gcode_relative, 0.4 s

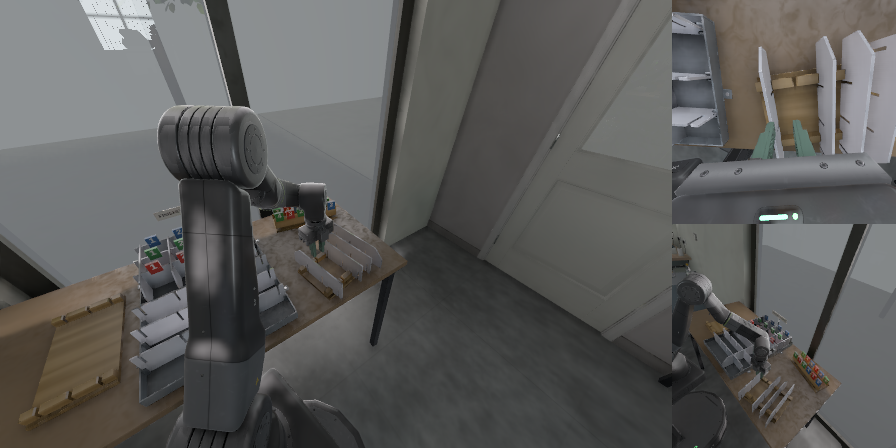R 308 -445 134, 1 0 -100, -10 -99 0, 25. Base. Head -49 38. Camera -112 -67 701, 52 -59 -62, -75 -66 0

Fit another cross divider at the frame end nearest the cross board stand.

G91 G1 X-24.4 Y-70.4 Z-0.7 A0.2 B-0.1 C2.4 S24.8
